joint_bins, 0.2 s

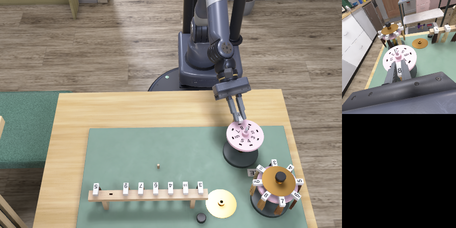R joints -2 12 104 66 14 107, 579 71 157, 82 26 -51, 30 -95 0, 14. Torso joints 268. Base. Camera 1304 -160 1144, -60 1 -80, 1 100 0

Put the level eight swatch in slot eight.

128 129 129 137 127 119 22 128 128 128 128
